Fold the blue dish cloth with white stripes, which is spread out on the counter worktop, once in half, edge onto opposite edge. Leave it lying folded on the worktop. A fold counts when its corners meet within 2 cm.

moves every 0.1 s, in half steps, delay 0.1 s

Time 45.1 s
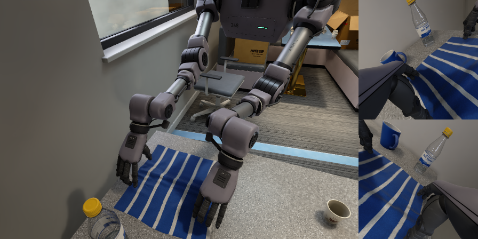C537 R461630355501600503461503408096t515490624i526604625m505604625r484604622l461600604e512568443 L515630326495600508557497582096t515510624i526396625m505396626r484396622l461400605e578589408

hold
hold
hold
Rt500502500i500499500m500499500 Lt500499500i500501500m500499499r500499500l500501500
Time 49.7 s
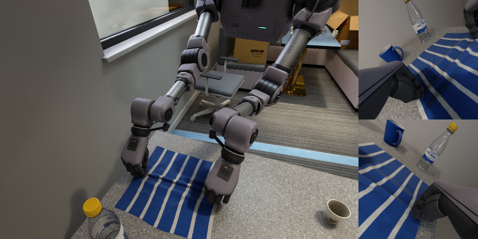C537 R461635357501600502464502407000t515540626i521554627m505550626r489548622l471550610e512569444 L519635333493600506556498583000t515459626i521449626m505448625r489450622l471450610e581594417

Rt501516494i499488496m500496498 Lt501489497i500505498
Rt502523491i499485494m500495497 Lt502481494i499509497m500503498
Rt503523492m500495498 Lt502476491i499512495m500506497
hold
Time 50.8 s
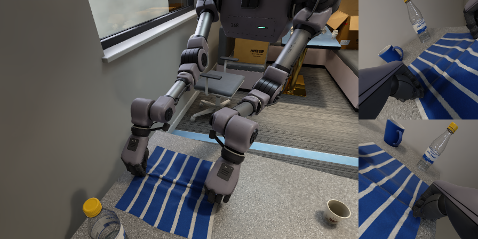C537 R461635357501600502464503407000t514543625i521554627m505548625r489548622l471550609e512569444 L519635334493600506556498583000t515458626i521449626m505448625r489452622l472451610e581594417

R500506498t502486500i501515499m500516501r498519500l497515500 L500504496t501514499i502484500m500488499r498483501l496482500
R500504498t501481499i502517499m500513500 L500504496t500519500i502483500m500485501r499490499l498489499
R498504498t500485498i501514499m500514500r499507499l499505499 L498504496t500513500i501486498m500489501r499492499l499494499
R498504498t499490499i501510499m500512500l499505499 L498502496t500506500i501489498m500491501l499497500
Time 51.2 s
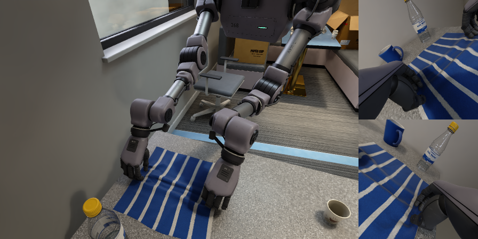C537 R461635356501600503464503407024t516527624i522568625m505564625r487568622l468566610e511567443 L519635333493600506556498583025t515472624i522433626m505433624r488434622l468433610e581594416

R498504498t499499500m500509500r500501500 L498502496i501495499m500493501
R500502498t500503501i500505501m500505501r500499500l500502500 L500504496i500502501
R500502498t501511499i500498501m500498501r500498500l500499500 L500502496t500494499i500500501m500498501r500501500
R500496498t501516497i499492500m500494500 L500496496500500500500t500487497i500502500m500502500
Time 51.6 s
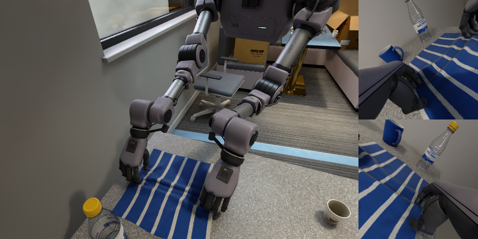C537 R461635355501600502464503407036t515523624i523576625m505573624r487569621l467570609e509564442 L518635332493600506556498583033t515476624i523427625m505428624r487431622l467430610e581593415

R500490498t501516496i499491499 L498488498t501482496i500505499m500504500
R500482498t501511497i499492499m500495499r500498500l500498500 L498482498498500502500t501486496
R500478498t499488503i500501501m500502501r500502500l500502500 L498478498t499512502i500502501m500501501r500499500
R500486500 L500486498
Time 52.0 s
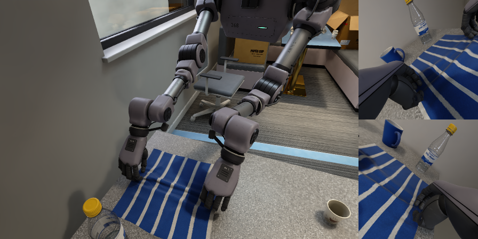C537 R461632355501600503464503407011t516540620i522566624m505566624r487567621l468568609e509564442 L518632331493600505556500583012t516458620i522432624m505432624r487432622l467430610e580593415

R500494500m500503501 Lt499515503
hold
hold
B501500500
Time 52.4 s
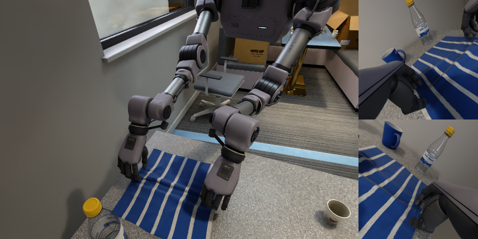C537 R461631355501600503464503407029t515525624i522569625m505569625r487570621l467570609e510565442 L518631331493600505556500583030t515475624i522431626m505431625r487431622l467430610e580593415

B508502500
L500500500 B518505500
B523507500
B517506500
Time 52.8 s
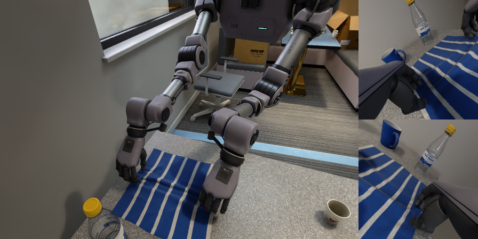C537 R459631351501600503464503407030t515525624i522569625m505569625r487570621l467570609e509565439 L516631327493600506556499583030t515476624i522431626m505431625r487431622l467430610e579593412

hold
R503506508500500500500
hold
hold
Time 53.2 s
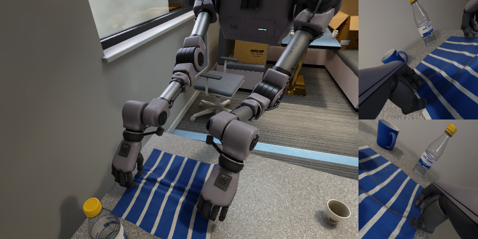C537 R458631348501600503464503407030t515525624i522570625m505569625r487570621l467570609e507565435 L515631324493600506556499583030t515476624i522431626m505431625r487431622l467430610e577593407

hold
hold
Li500501500
R500502502 L501502508t500499500r500501500l500501500
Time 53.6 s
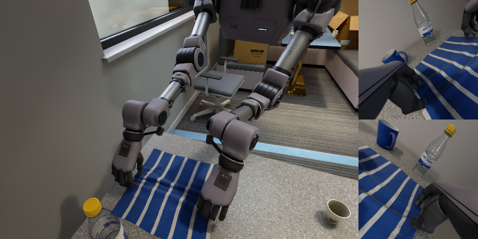C537 R458631348501600502464503407030t515525624i522570625m505569625r487570621l467570609e507565435 L515631324493600505556500583030t515476624i522431626m505431625r487431622l467430610e577593408

R500506502 L505504516t501493499i500504499m500502499
R502512504498500500500 L505512516t501500500i500501500m500501500
R502518504 L503518510t500495499i500503499m500502499r500501500
R500520502 L500520504t500502501i500499501m500501501
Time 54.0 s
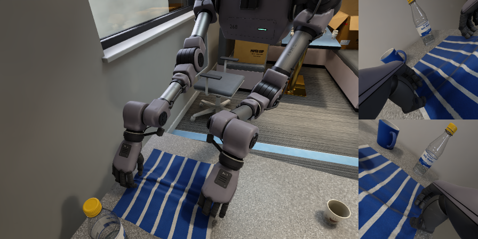C537 R458633348501600502464502407030t515525624i522570625m505569625r487570621l467570609e507566436 L516632326493600505556500583026t516473624i522433625m505432625r487432622l467431610e578594410

R500518500 L500518502i500499500
hold
Lt500501500m500499500
R502506504
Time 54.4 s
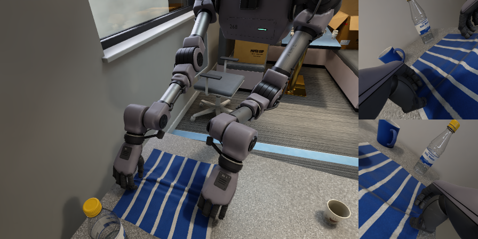C537 R457635348501600501464501407029t515525624i522569625m505569625r487570621l467570609e507565436 L516635326493600505556500583026t515474625i522432625m505434625r487432622l467431610e578595411

Rm500501501 Lm500498501
R502506502502500500500t500503500i500500501m500499501r500499500l500498500 Lt500498500i500501500m500500501r500502500l501502500
Rt500506500i500496501m500496501r500496500l501495500 Lt500495500i500504500m500503501r500505500l501506500
Ri500496500m500496500 L502506502m500504500
Rt500505500i499494500m500495500r500496500l501496500 L502506502t500496500i500504500m500504500r500505500l501506500
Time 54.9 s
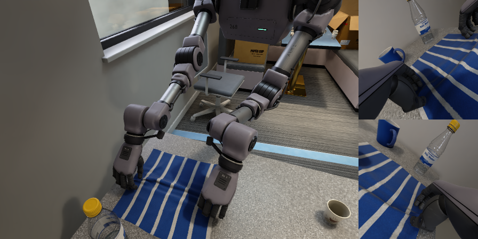C537 R457635347500600501464501407023t515528625i522566626m505566626r487567621l468567609e506564435 L516635326492600505556500583021t515471624i522435625m505436625r488435622l468435610e578595411

Rt500504500i499494500m500495500r500496500l501496500 Lt500496500i500504500m500504500r500505500l501506500
Rt500505500m500495500r500496500l501496500 Li500504500m500504501r500505500l501506500
Rt500505500i499494500m500495500r500496500l501496500 Lt500496500i500504500m500504501r500505500l501507500
Rt500505500i499494500m500495500r500496500l501496500 Lt500496500i500504500m500504500r500505500l501507499
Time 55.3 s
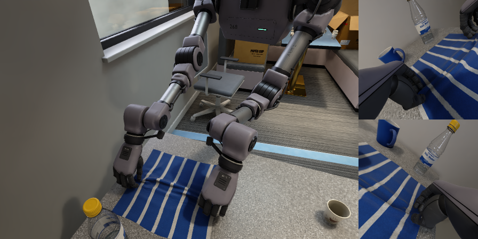C537 R457635347501600501464501407011t515534625i522560626m505560625r488562621l469562609e506564435 L516635326493600505556500583012t515467624i522440625m505441625r488441622l470442610e578595411

Rt500505500i499494500m500495500r500496500l501496500 Lt500496500i500504500m500504500r500505500l501507499
Rt500505500i499494500m500495500r500495500l501496500 Lt500495500i500505500m500504500r500505500l501506500
Rt500505500i499494499m500495500r500495500l501496500 Lt500495500i500505500m500504501r500505500
Rt500506500i499493499m500495500r500495500l501496500 Lt500495500i500505500m500504501r500506500
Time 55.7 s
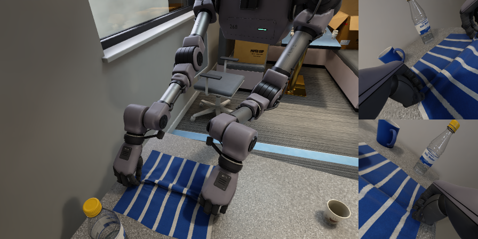C537 R457635347501600501464501407000t515538625i521553626m505554626r488557622l470557609e506564435 L516635326492600505556500583002t515462625i521445625m505446625r489448622l471450610e578595411

Rt500508499m500494499r500495500l501496500 Lt500494500i499506500m500504501
Rt500504499i500496499m500496500r500495500l501495500 Lt500493499i499506499m500505500
Rt501512496i499491497m500496498r501494500l501494500 Lt500495499i500505499m500501500
Rt502519493i499488495m500494497 L504508504502500498500t501487496i499507498m500504498
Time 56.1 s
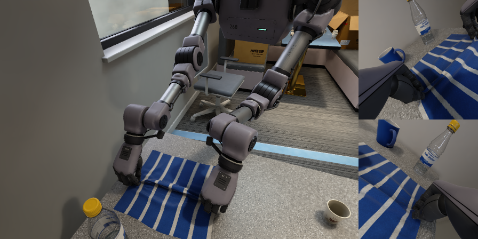C537 R457634347501600501464501407000t515538626i521552626m505551626r489551622l471552609e506564435 L516634326492600505556500583000t515462626i521448626m505449626r489453622l472451610e578594410

Rt502524491i499486494m500494496 Lt501480493i499510496m500506497
L504508504t502476491i499512495m500507497
R501506506m500493497 L504506504
R500494506498500498500 L506494504500500502500
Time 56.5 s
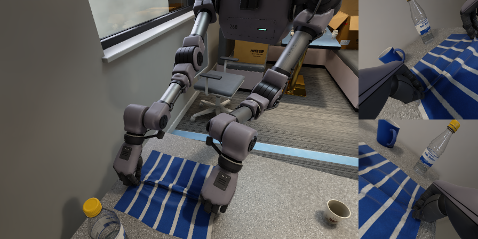C537 R457635347501600501464501407000t515540625i521553626m505552626r489547622l472548609e506564435 L516634326493600505556500583000t515461626i521448626m505449626r489453622l472451610e578594410

R498476506494498496500 L508476503499500508500
R498450506489498493500 L508450501499502514500
R498436504485498493500 L504434498499502516500
R500454502 L502454498499502512500
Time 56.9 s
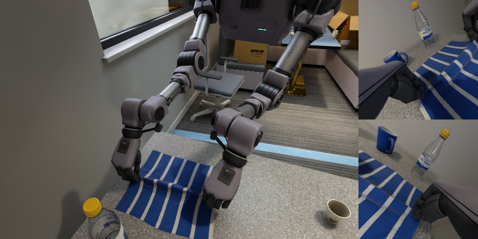C537 R457628348504600496464497407000t515540625i521553626m505551626r489547622l472548609e508570438 L517628327486599505556504583000t515460626i521448626m505449626r489453622l472451610e580595411

R500482502 L502482500
hold
hold
hold
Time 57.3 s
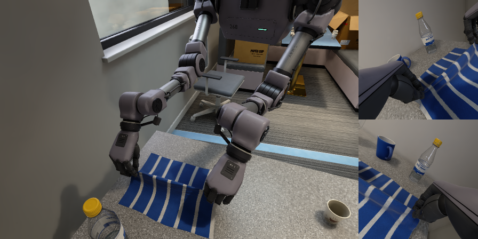C537 R457624348505600493465495407000t515540625i521553626m505551626r489547622l472548609e509573440 L517623327482598505557506582000t515460626i521448626m505449626r489453622l472451610e581596411

hold
R495484490492498495500 L495486488498500506500
R490466479487498493500 L490468473497502514500
R481446466481498490500 L486450455496504522500
R479436460475498488500 L484438447496504526500
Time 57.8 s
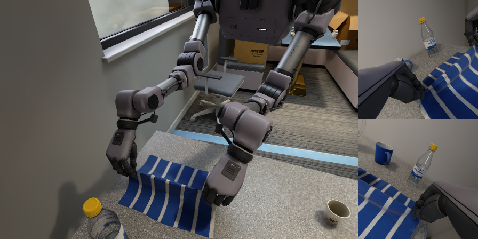C537 R456619345509599487465491407000t515540625i521553626m505551626r489547622l472548609e507571439 L515619323476597503557511582000t515460626i521448626m505449626r489453622l472451610e581595409

R479430460473496486500 L484430449496504530500
R481428464473496486500 L486428455496504530500
R483430468475496488500 L491430463496504528500
R486434473477498488500 L493432469496502526500
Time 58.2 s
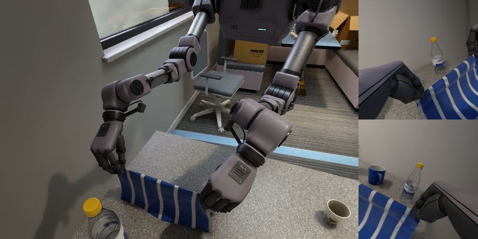C537 R452605337518593470466477409000t515540625i521553626m505551626r489547622l472548609e501565438 L511605313458591502556525579000t515460626i521448626m505449626r489453622l472451610e584593399

R491444483481498490500 L496444480498502522500
R495454492485498493500 L497454488499502516500
R498468496490498495500 L499466494499502510500
R498478498 L500476498499500508500
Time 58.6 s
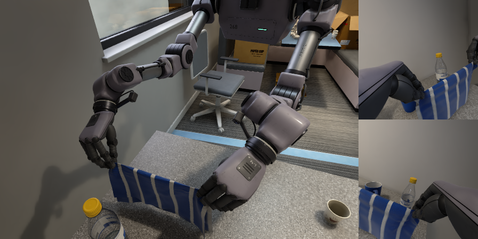C537 R451594333524588459466468412000t515540625i521553626m505551626r489547622l472548609e497562438 L510594309446584501553533578000t515460626i521448626m505449626r489453622l472451610e587591393

R498488498496500498500 L500488498
hold
hold
hold
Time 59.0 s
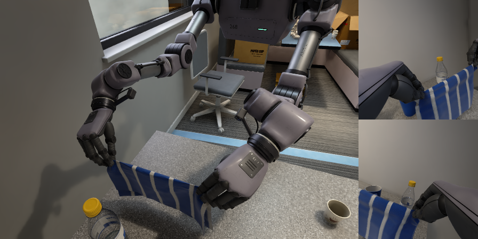C537 R451592333525587457466466412000t515540625i521553626m505551626r489547622l472548609e496561438 L510591309444583501552535578000t515460626i521448626m505449626r489453622l472451610e587590392

hold
hold
hold
hold
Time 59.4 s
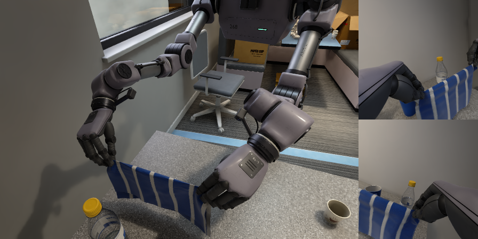C537 R451592333525587457466466412000t515540625i521553626m505551626r489547622l472548609e496561438 L510591309444583501552535578000t515460626i521448626m505449626r489453622l472451610e588590392

hold
hold
R500498500
hold
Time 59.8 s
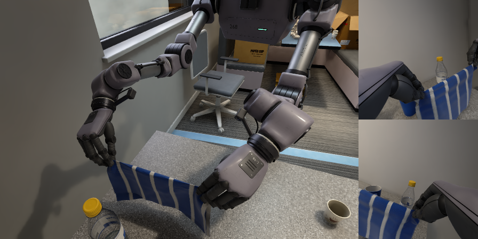C537 R451592333525587457466466412000t515540625i521553626m505551626r489547622l472548609e496561438 L510591309444583501552535578000t515460626i521448626m505449626r489453622l472451610e587590392

hold
hold
hold
hold
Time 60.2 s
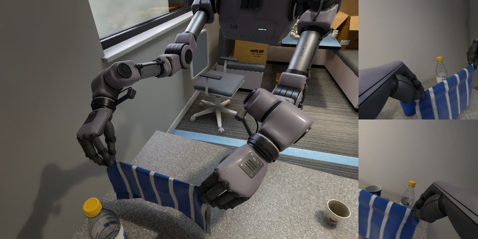C537 R451591333525587457466466412000t515540625i521553626m505551626r489547622l472548609e496561438 L510591309444583501552535578000t515460626i521448626m505449626r489453622l472451610e587590392

hold
hold
hold
hold
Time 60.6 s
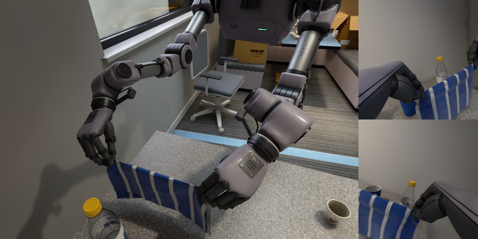C537 R451591333525587457466466412000t515540625i521553626m505551626r489547622l472548609e496561438 L510591309444583501552535578000t515460626i521448626m505449626r489453622l472451610e587590392

hold
hold
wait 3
R501510506 L501508506
R503518512 L505518512
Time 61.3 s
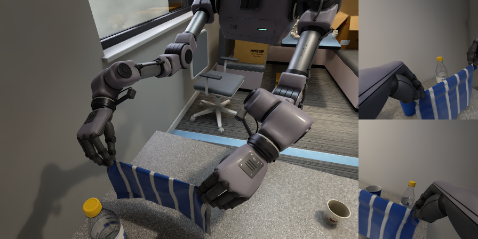C537 R451591333525587457466466412000t515540625i521553626m505551626r489547622l472548609e496561438 L510591309444583501552535578000t515460626i521448626m505449626r489453622l472451610e587590392

R508528523 L508526523
R512528527 L512528527
R513530531 L512530529
R512528529 L512528529
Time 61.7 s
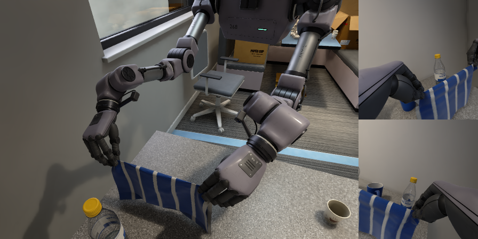C537 R452596337525587457466466412000t515540625i521553626m505551626r489547622l472548609e498568441 L511596313444583501552535578000t515460626i521448626m505449626r489453622l472451610e589594397

R508526521 L508526521
R503524510 L505524512
R500520498 L500522500
R497518492 L497518490
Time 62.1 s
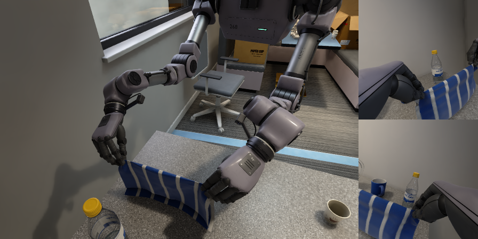C537 R454601341525587457466466412000t515540625i521553626m505551626r489547622l472548609e501574445 L513601317444583501552535578000t515460626i521448626m505449626r489453622l472451610e592597402

R493510485 L495510484
R491508483 L494506481
hold
R498502496
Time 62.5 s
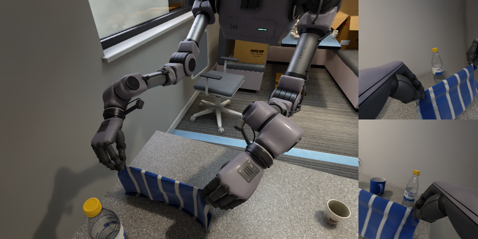C537 R453604339525587457466466412000t515540625i521553626m505551626r489547622l472548609e499571443 L512604315444583501552535578000t515460626i521448626m505449626r489453622l472451610e592596400

hold
hold
hold
hold
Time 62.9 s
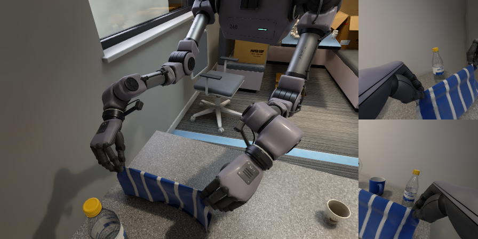C537 R453605338525587457466466412000t515540625i521553626m505551626r489547622l472548609e499571443 L512604314444583501552535578000t515460626i521448626m505449626r489453622l472451610e592596400

hold
hold
hold
hold
